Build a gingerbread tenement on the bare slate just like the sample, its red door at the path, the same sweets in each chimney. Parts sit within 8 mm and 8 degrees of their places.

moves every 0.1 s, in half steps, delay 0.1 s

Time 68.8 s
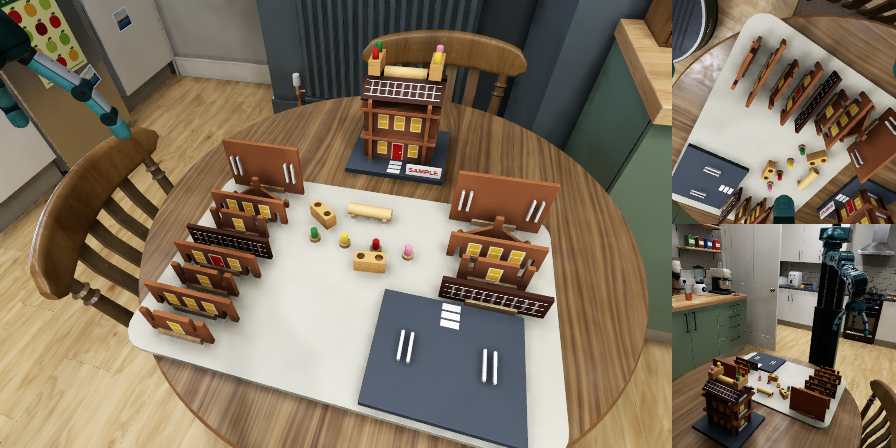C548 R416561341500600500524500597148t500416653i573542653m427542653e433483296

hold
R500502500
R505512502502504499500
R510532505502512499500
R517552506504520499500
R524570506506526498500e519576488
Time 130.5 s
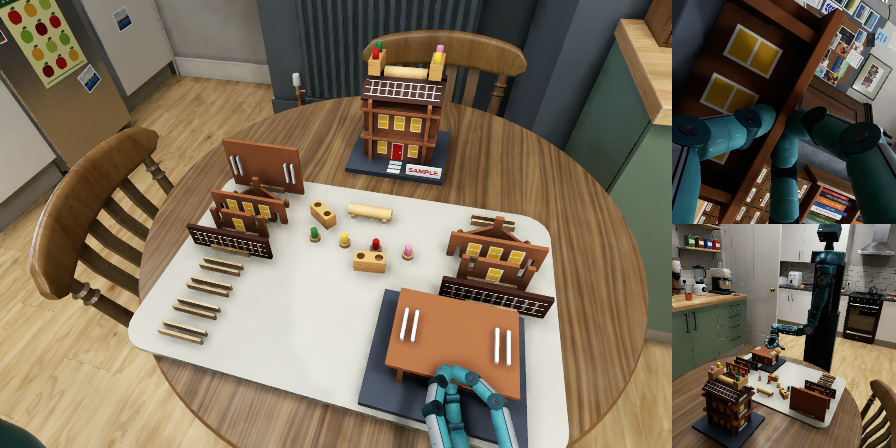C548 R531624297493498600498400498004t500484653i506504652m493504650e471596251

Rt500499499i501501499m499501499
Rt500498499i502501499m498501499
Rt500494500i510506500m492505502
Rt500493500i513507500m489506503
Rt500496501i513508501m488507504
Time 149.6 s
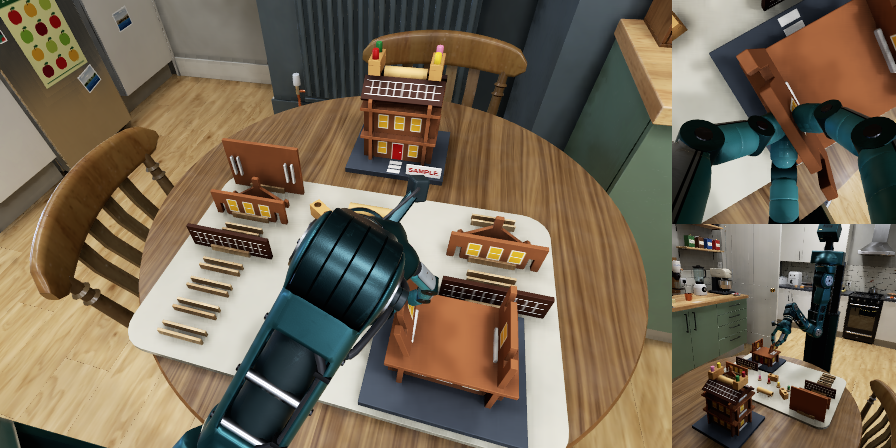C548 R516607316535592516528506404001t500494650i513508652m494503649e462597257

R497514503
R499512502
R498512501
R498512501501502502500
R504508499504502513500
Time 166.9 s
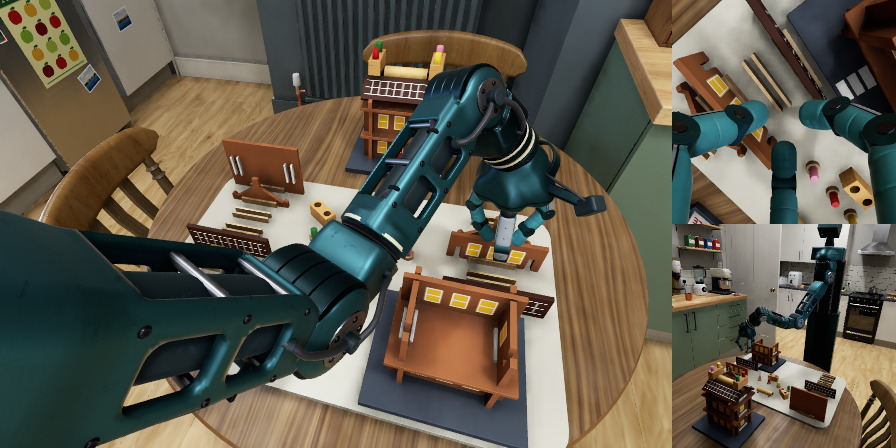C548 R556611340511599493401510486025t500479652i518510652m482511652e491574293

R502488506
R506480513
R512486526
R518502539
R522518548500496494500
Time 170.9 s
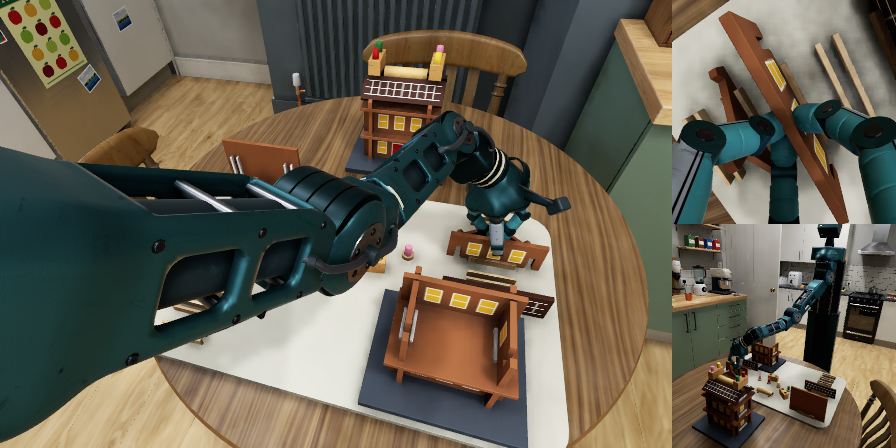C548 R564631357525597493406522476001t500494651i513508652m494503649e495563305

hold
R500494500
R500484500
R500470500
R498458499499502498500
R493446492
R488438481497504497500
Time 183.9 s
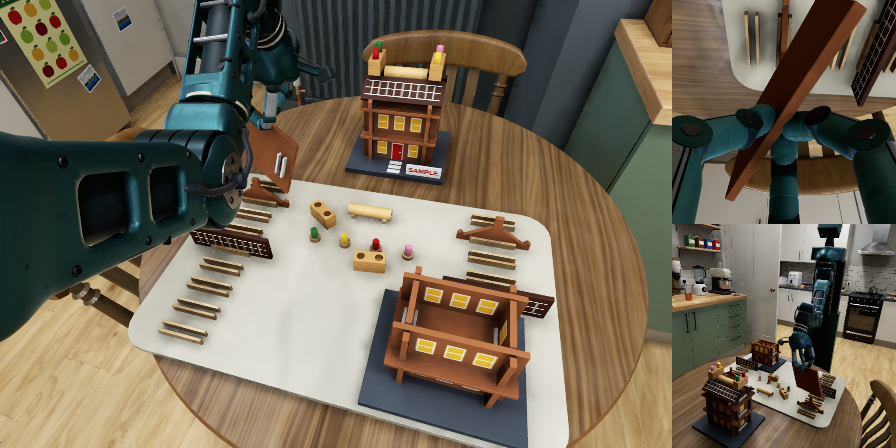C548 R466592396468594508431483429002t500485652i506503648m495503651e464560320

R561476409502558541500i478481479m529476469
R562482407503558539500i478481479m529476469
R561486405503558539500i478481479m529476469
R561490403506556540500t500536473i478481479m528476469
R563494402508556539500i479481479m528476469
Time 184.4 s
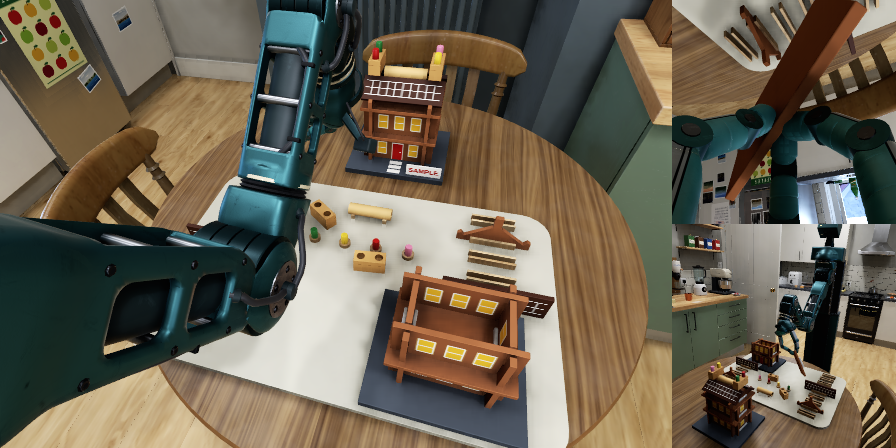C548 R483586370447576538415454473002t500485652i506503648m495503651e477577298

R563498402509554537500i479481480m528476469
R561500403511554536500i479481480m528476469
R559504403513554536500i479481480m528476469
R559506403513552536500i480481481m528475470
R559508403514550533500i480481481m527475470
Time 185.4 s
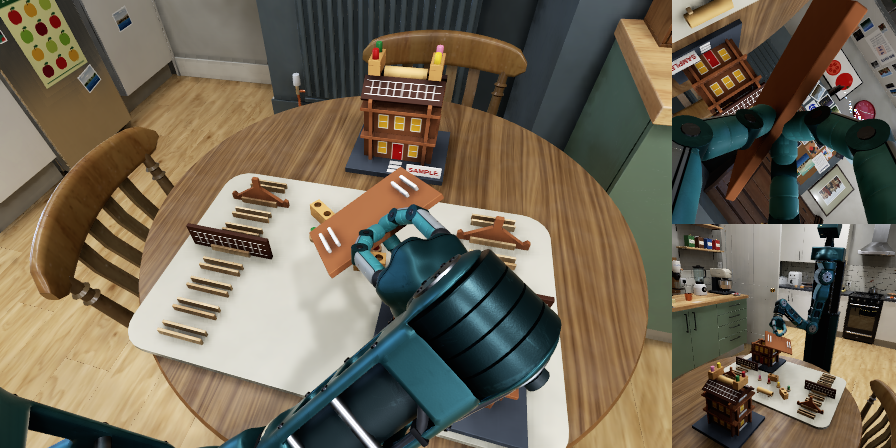C548 R513588324475532591456412519002t500485652i506503648m495503651e469591258

R553530411524550531500t500537472i481481482m526475470
R554536413526550530500i482481482m526475471
R548540421526548530500i482481482m526474471
R537544435524544526500i482481483m526474471
R527544457521536521500i483481483m526474471
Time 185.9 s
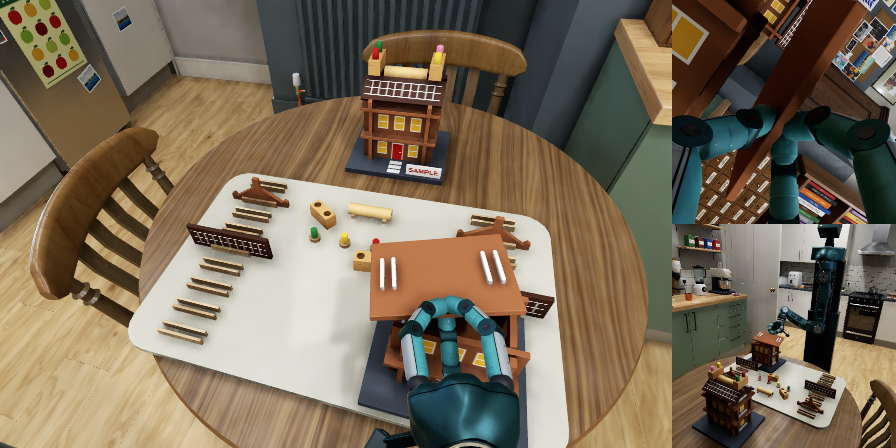C548 R527596302512509599490401510002t500485652i506503648m495503651e456592253

R514540477515526516500i483480483m525474471
R505528490509516510500i483480483m525474471
R501514496506508505500i483480484m525474472
Ri484480484m525474472
Ri484480484m525474472
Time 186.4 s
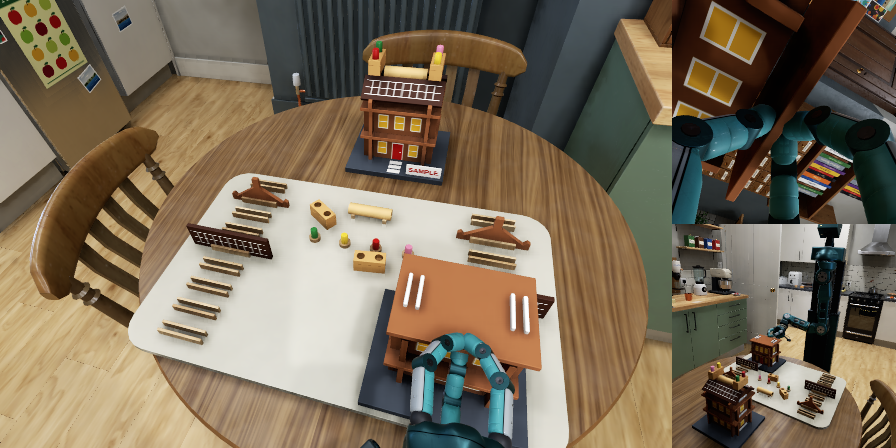C548 R531603297529500596501400500002t500485652i506503648m495503651e450592255

Rt499537471i484480484m524473472
R500502500i484480484m524473472
R500510500504500499500i485480484m524473472
R500516500506500498500t499537471i485480484m524473472
R500518500t499537471i485480485m524473472
R500512500t499537471i485480485m524473472
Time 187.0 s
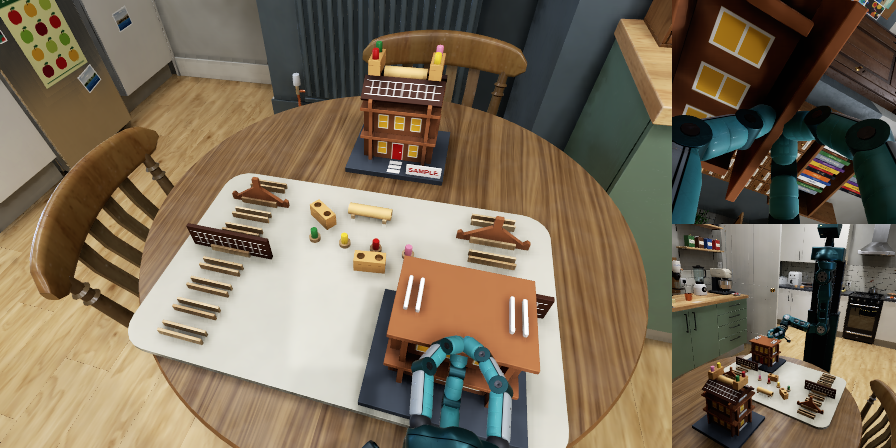C548 R531605297529498596500400498002t500486652i506504648m495503651e450592255

R500506500t499537471i486480485m523473472
Rt499537471i486480485m523473472
Rt499537471i486480485m523473472
Rt499537471i486479486m523473473
Rt499537471i487479486m523473473
Rt499537471i487479486m523473473
R500502500t499537471i487479486m523473473
Rt499537471i487479486m523473473
Rt499537471i487479486m523473473
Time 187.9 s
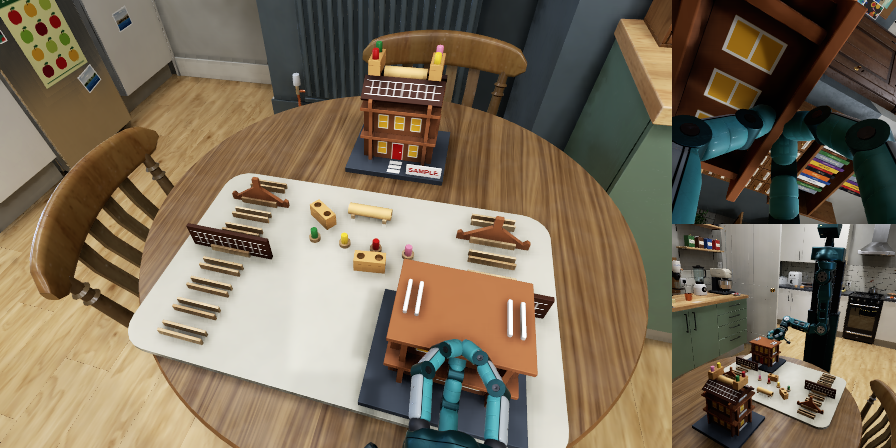C548 R531607297529498596500400498002t500485652i506504648m495503651e450592255

Rt499538471i488479486m523474474
Rt499538470i488478486m523474473
Rt499530480i488486490m521481480
Rt500511494i496494497m507492495
Rt500499500i501500500m499500500
Rt500499500
Rt500499500i501501500m499501500
Rt500499499i502501500m498501499
Rt500495500i506504501m493504500
Rt500494499i510506502m488507500
Rt500496500i512507503m487507501
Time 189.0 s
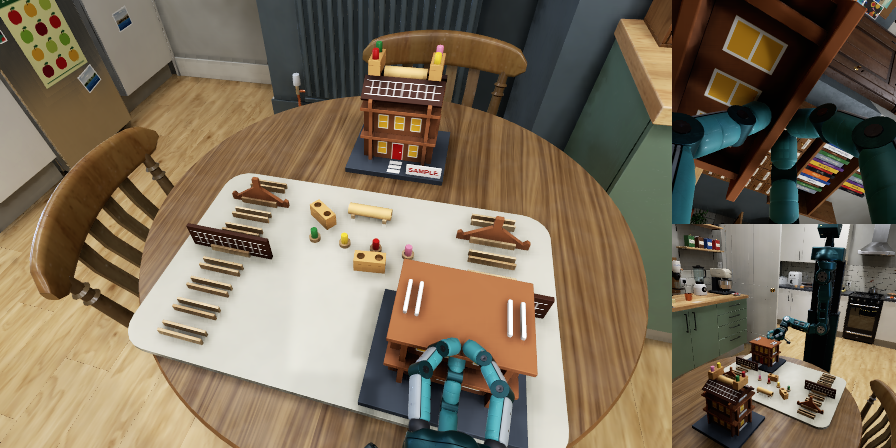C548 R531607297529498596500400498013t500480652i511506649m489506651e450592255

Rt500501500i507504503m492505501
R499500498i502501502m498501501
R496500487
R492500473t500498500i501500500m500500501
R489500464498496499500
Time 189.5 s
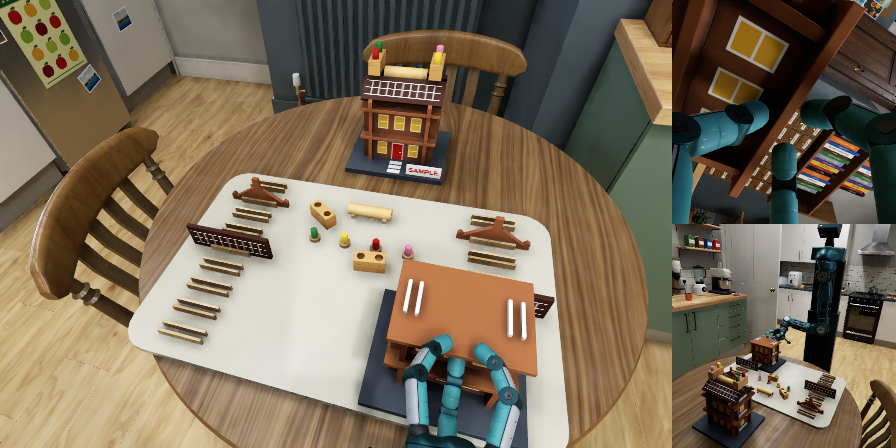C548 R530607295529498596500400498027t500479652i519511652m480511652e450592255

R484498461497494497500
R476488469494488493500
R466476485490482488500
R458462512487474483500
R449452540484466480500
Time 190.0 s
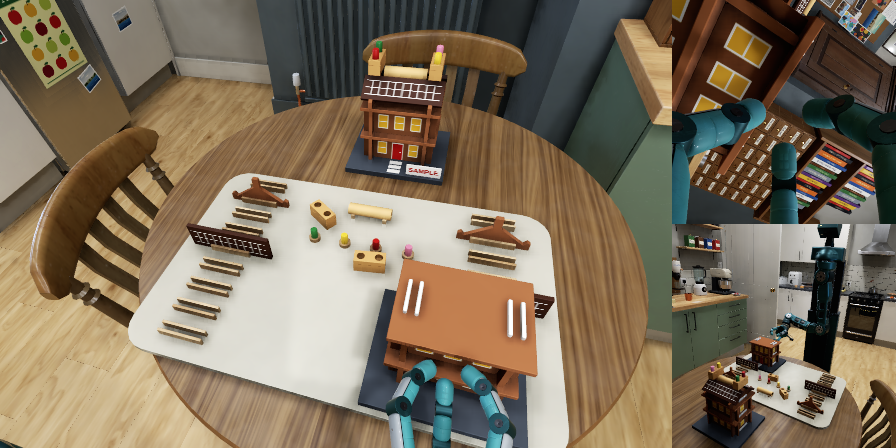C548 R524604288519502598494400503030t500477652i520512652m480512653e450592256

R444450565482458474500
R442454580481454470500
R444462592480448466500
R445470597481446464500
R447478603482442461500
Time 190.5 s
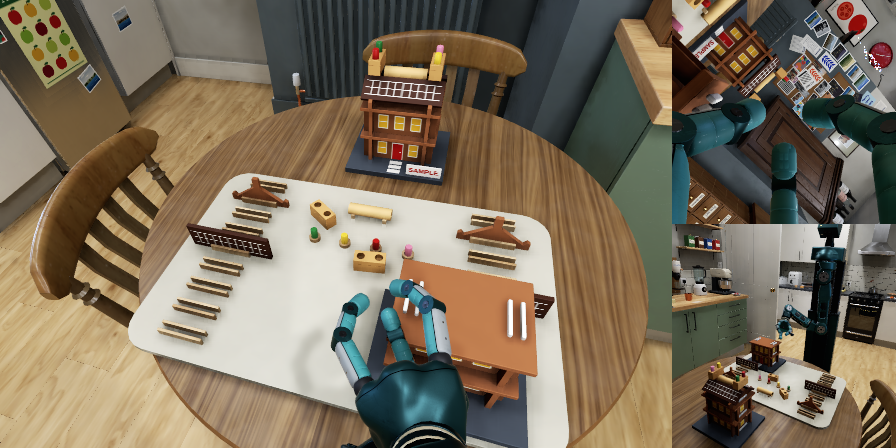C548 R508593307482520596465407513030t500477652i520512652m480512653e451592253

R447486603484442461500
R450494605486440458500
R450500605488440458500
R451504602489440457500
R450508600491440457500
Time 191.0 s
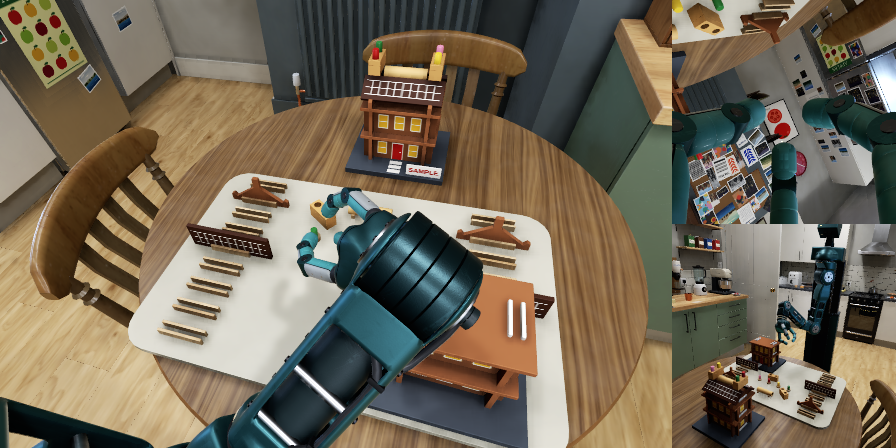C548 R493592333448545572431427496030t500477652i520512652m480512653e466591258

R448512601493438456500
R447516601496438457500
R447520601498440457500
R447526601500440456500
R444530600502440458500
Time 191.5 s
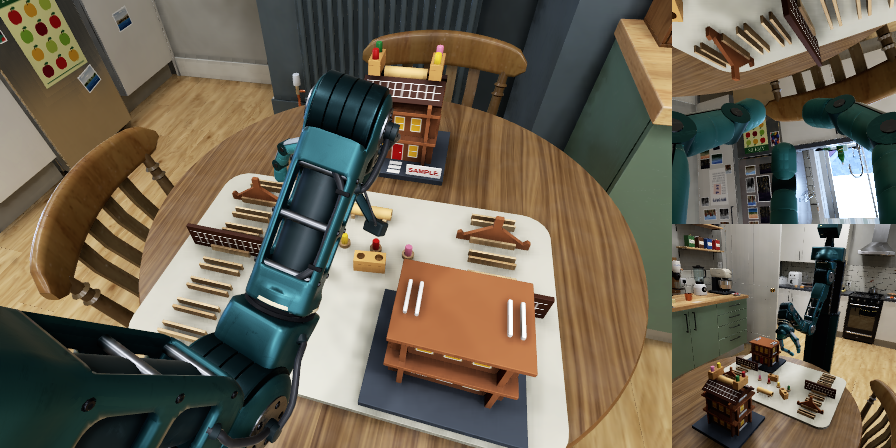C548 R479597358440571537422456456030t500477652i520512652m480512653e474586279

R442534601504442457500
R442540599506444458500
R441544597507446460500
R442550592508448464500
R444554587509452466500
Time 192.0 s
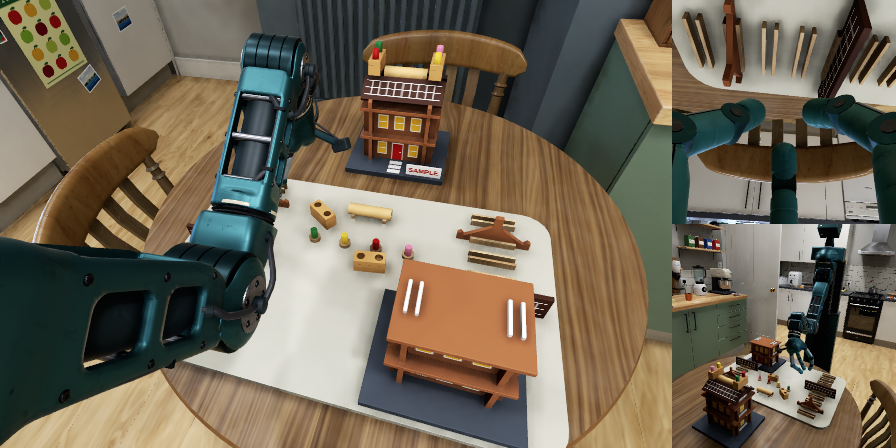C548 R465607382457589511444483419030t500477652i520512652m480512653e468578299

R451556575510460472500
R460556562510466476500
R473552541509476483500
R485540525507484488500
R495524510505492494500
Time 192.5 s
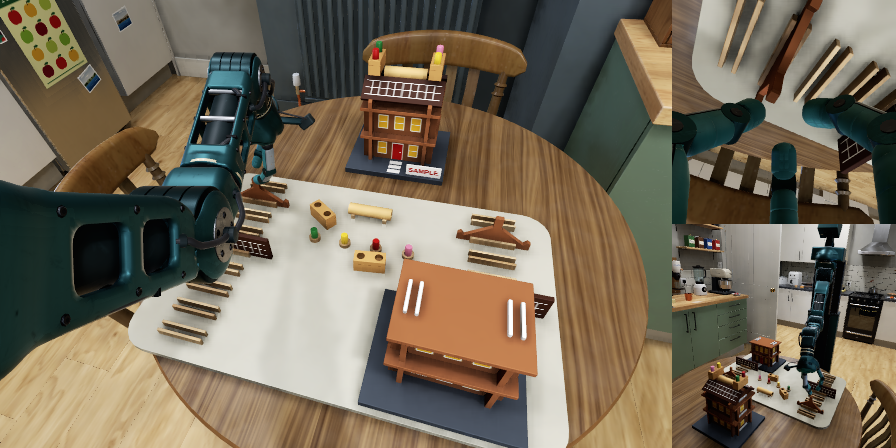C548 R454622398474596506471498404030t500477652i520512652m480512653e460569312

hold
R502504499
hold
hold
R501520502
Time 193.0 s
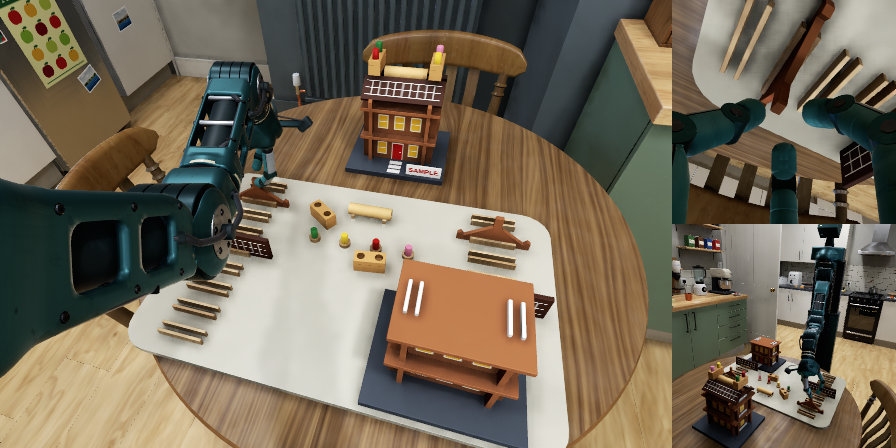C548 R454623399475597507472500404030t500477652i520512652m480512653e460569312

R501540504502502499500
R501550502
R500550500t500502500i498499500m503498499
R500544500t500504500i496498500m505497499
R500536500t500504500
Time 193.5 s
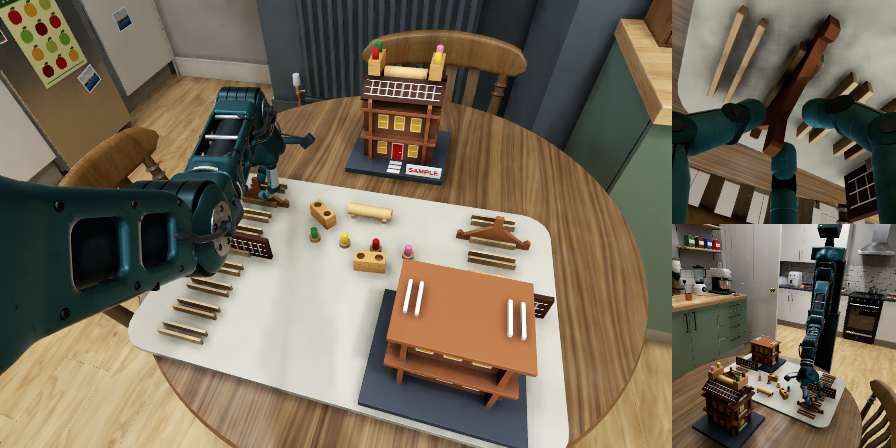C548 R454634399475597508471500404026t500478652i519511652m482510652e460568313

R500520500t500504500i496498500m504498500
Rt500504500i496498500m504498500
Rt500504500i499499500m504498500
Rt500504500i501500500m504498500
Rt500505500m504498500
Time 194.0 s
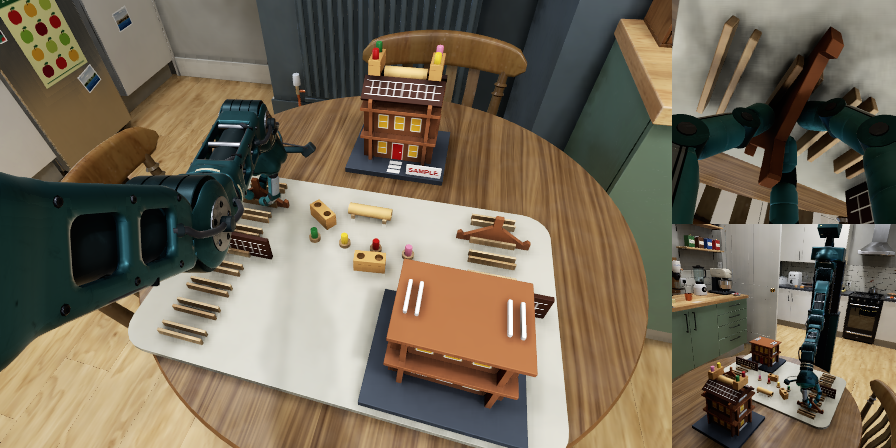C548 R454637399475597508471500404016t500484652i516509653m487507652e460567313

Rt500499500m504497500
Rt500499500m505497500
Rm506497499
Rt500510496i491495496m508495495
Rt500523488i475486484m522487482
Rt500532479i464479471m533481468
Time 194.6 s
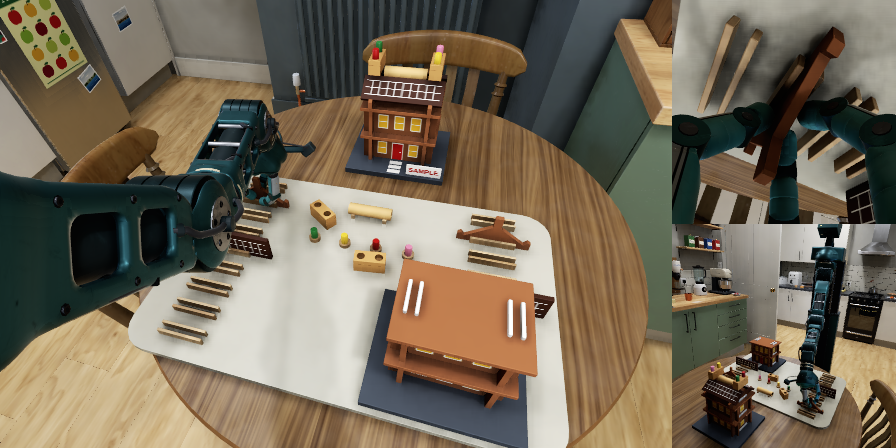C548 R454637399475597508471500404013t500484653i516509652m491505653e460567313

Rt500534476i463479466m535480463
R500498500i472484474m533481466
R500486500
R502474499
R507466494
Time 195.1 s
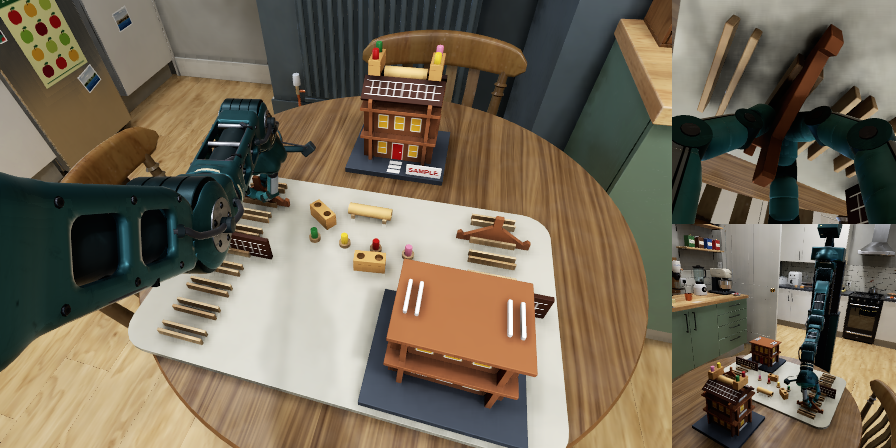C548 R454636399475597508471500404002t500485652i506503647m495503650e460568313

R515464487
R531462470
R547456453
R561454438499506498500
R569450430499514496500
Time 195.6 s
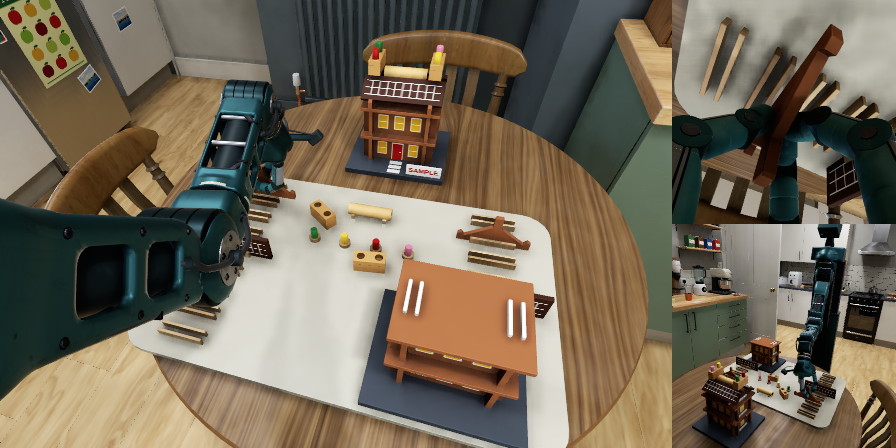C548 R462625392475597509471501404002t500485652i506503647m495503650e464576303

R572452425500524492500
R573454424499530490500
R572458427499536490500
R571460429500538492500
R567464432500538492500
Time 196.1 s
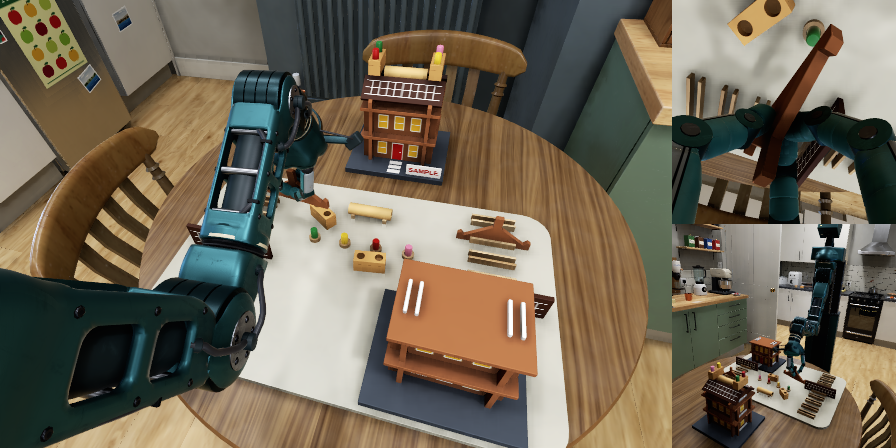C548 R479614375484598514451505413002t500485652i506503647m495503650e466582291

R566466435499538490500
R563470438499540490500
R559472439502540491500
R558472441502540491500
R556474444502540493500
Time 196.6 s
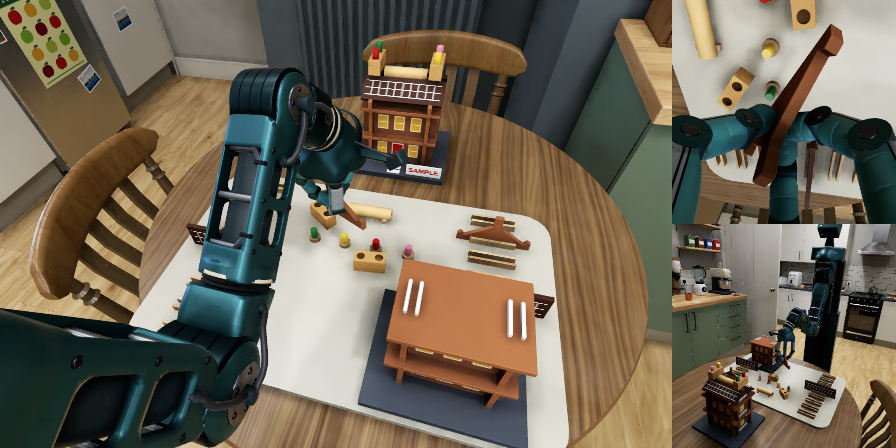C548 R496605358497598519425510435002t500485652i506503647m495503650e467586283

R555474446502540493500
R555476446502538493500
R553476447502538493500
R553478447504540493500
R551480447505540494500
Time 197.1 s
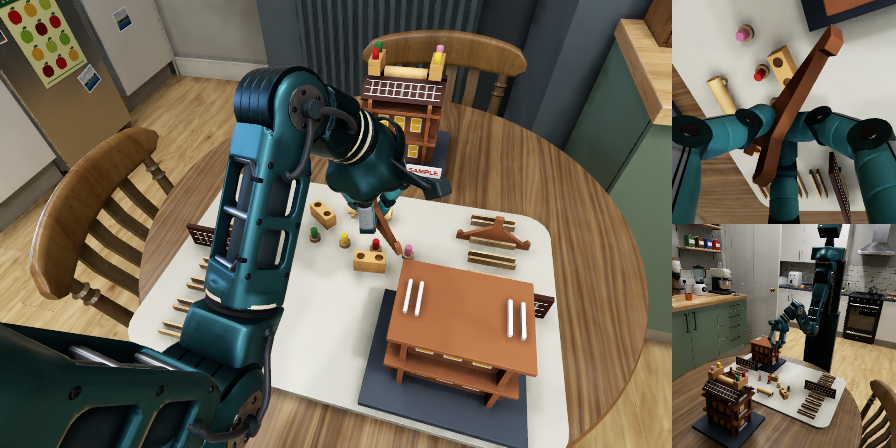C548 R510598343510597521408517465002t500485652i506503647m495503650e468587279

R553480447505538494500
R553482447505538494500
R553482447507538494500
R553484445507540494500
R556484442507538494500
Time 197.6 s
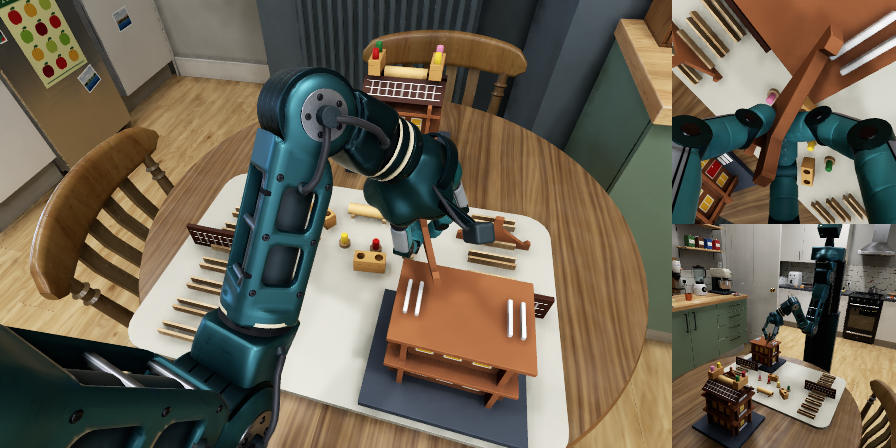C548 R526593328523595521403523503002t500485652i506503647m495503650e471588276

R561486438507534494500
R564490435505528494500
R563500438503518497500
R556510444
R540520459
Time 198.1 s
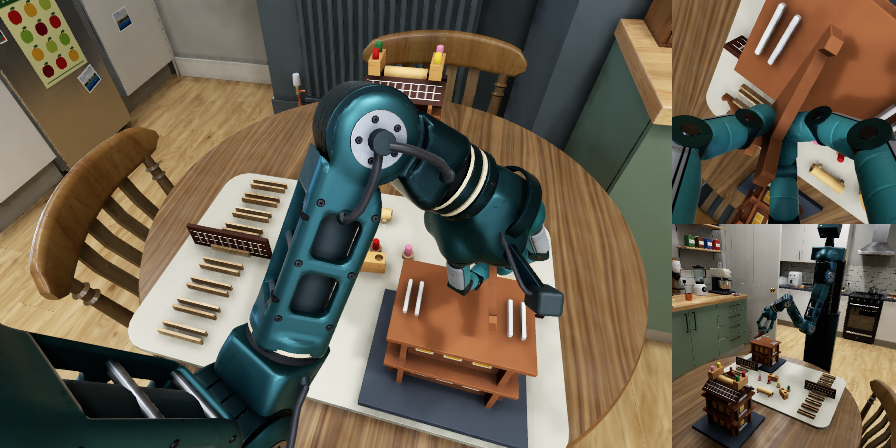C548 R540591313531593519407525527002t500485652i506503647m495503650e475588273

R522526477
R508518491
hold
R500500500
hold
